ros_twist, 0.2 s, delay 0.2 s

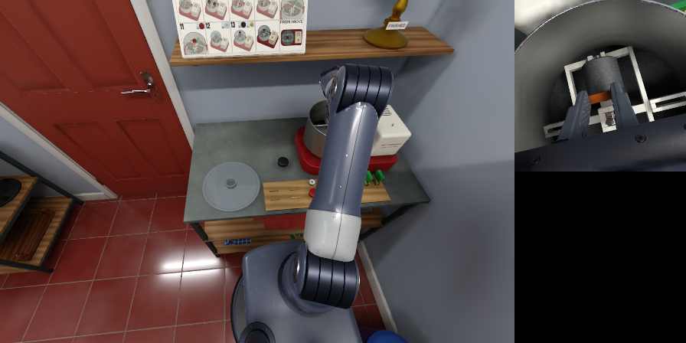R 622 -289 210, 0 -52 -86, -100 2 -1, 27. Base. Camera 14 145 773, 57 -6 -82, -11 -99 0

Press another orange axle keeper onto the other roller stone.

twist: {linear: {x: -0.002, y: 0.006, z: -0.008}, angular: {x: 0.00, y: 0.00, z: 0.00}}
gripper: {position: 0.016}
cmd_vel: {linear: {x: 0.000, y: 0.000}, angular: {z: 0.00}}
